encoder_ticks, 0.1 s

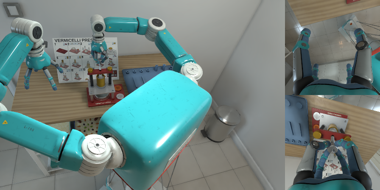R joints 98 40 -76 78 -77 93 -145, 514 -123 306, 0 1 -100, 92 40 0, 20, tips 0 -16 123, 17 0 123, 0 17 123, -17 0 123. L joints 98 57 -60 93 -72 109 -28, 449 207 410, 0 0 -100, 0 -100 0, 126, tips 0 73 123, 73 0 123, 0 -73 123, -73 0 123. Torso joints 484. Base. Camera -186 401 973, 39 -56 -73, -73 -67 12
3164,2507,1187,2938,1170,3111,396,20,0,-16,123,17,0,123,0,17,123,-17,0,123,3163,2691,1366,3103,1232,3290,1731,126,0,73,123,73,0,123,0,-73,123,-73,0,123,484,0,0,2048

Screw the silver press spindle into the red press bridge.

3156,2505,1184,2940,1164,3102,397,5,0,-6,118,-1,2,114,0,0,115,0,2,114,3163,2692,1366,3104,1232,3290,1731,126,0,73,123,73,0,123,0,-73,123,-73,0,123,484,0,0,2048
